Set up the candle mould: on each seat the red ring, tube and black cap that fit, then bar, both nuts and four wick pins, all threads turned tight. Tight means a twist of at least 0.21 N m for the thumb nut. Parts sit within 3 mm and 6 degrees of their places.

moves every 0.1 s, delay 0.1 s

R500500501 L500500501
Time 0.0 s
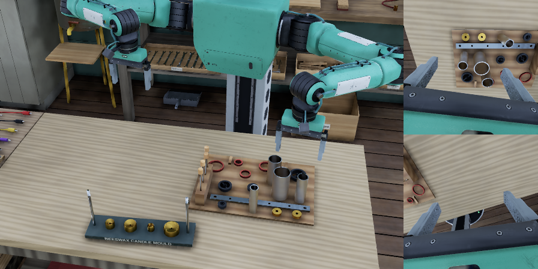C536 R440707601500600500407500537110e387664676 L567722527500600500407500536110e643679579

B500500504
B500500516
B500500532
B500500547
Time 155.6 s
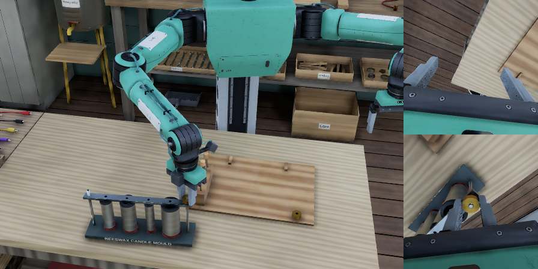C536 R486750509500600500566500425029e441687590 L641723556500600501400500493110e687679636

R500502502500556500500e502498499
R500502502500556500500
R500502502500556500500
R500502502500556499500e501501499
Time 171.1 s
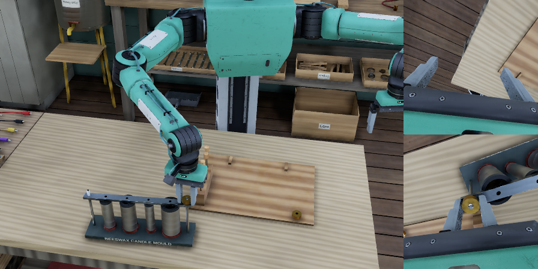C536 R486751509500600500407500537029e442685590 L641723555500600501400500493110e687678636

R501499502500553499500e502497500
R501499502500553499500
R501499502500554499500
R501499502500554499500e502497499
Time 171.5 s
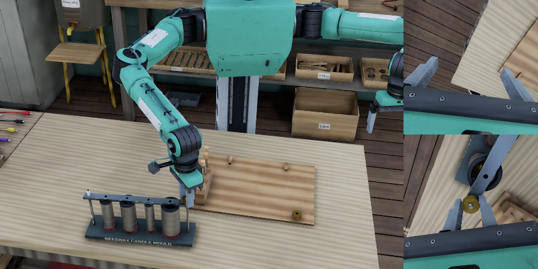C536 R486751509500600500459500591029e442683590 L641723556500600501400500493110e687679636

R501499502500553499500
R501499502500542500500
R501499502500522500500
hold
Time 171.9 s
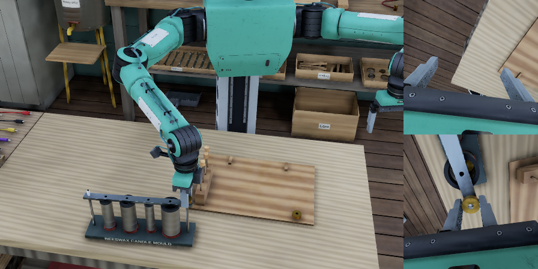C536 R486751509500600500529500596029e443683590 L641723555500600501400500493110e687679636

hold
R501499502500499500513
hold
hold
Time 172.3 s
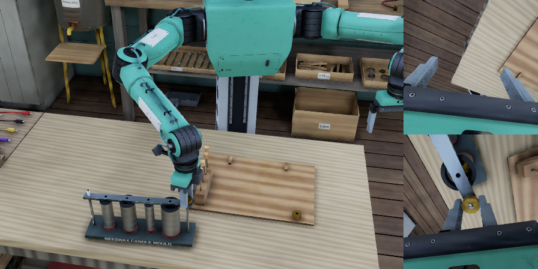C536 R486751509500600500535500594029e442683590 L641723555500600501400500493110e687679636

hold
R499499500500496500500
R499499501500478500500
R500500501499458500500e500500500
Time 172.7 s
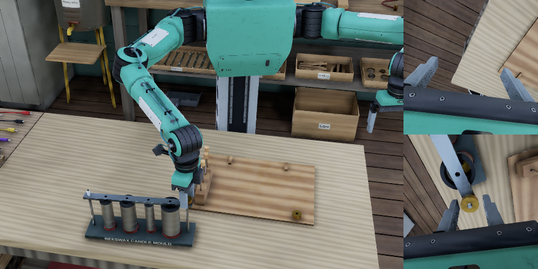C536 R486751509500600500533500594042e443683590 L641723556500600501400500493110e687679636

R500500501500448500500
R500499501500446500500
R500500501500446500500
R499501501500446500500e501503499
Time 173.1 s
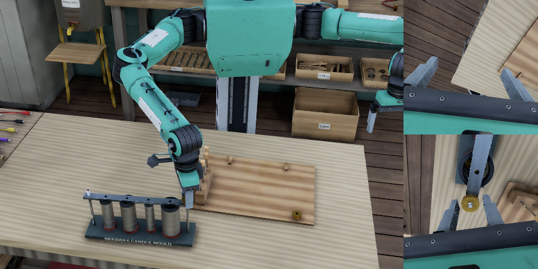C536 R486750509500600500467500594042e442683590 L641723556500600501400500493110e687679636

R499500501500446500500
R500499501500445500500
R500500501500445500500e501502500
R499500501500446500500
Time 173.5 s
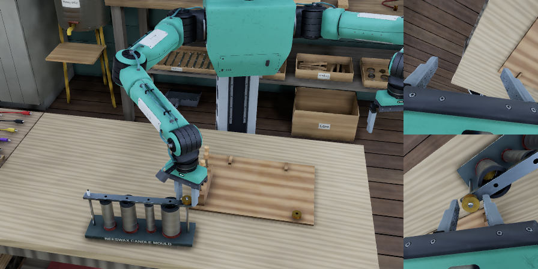C536 R486751509500600500410500543042e442685590 L641723556500600501400500493110e687679636

R500499501500446500500
R500500501500446500500e502503499
R499500501499446501500
R499500501499446501500
